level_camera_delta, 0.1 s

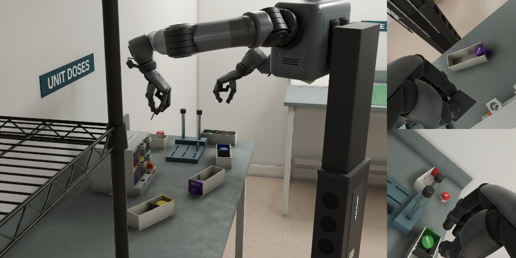R 132 567 2115, -9 100 0, -98 -8 20, 16, tips 17 30 123, 25 63 124, 6 63 124, -13 41 66. L -140 507 1764, -25 97 6, -95 -25 20, 0, tips 18 -45 121, 25 -62 126, 6 -60 123, -14 -43 56. Base. Camera 771, 0 31 95, 100 0 0

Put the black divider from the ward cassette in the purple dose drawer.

R500500500500500500501t500500500i500499500m500500500r500499499 L506497500496500484500t501495498i500503498m500503499r500500500 B500500500
